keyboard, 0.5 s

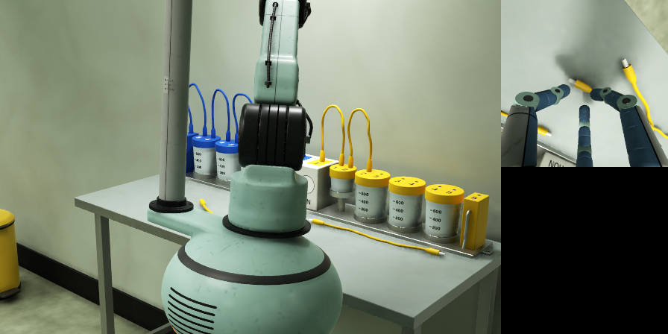R 72 624 1708, 3 100 -3, -85 4 53, 32, tips 0 -33 146, 16 9 147, -17 10 146. Base. Camera 676, 0 27 96, 100 0 0

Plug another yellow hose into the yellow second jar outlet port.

> a1 f33 s1 q1
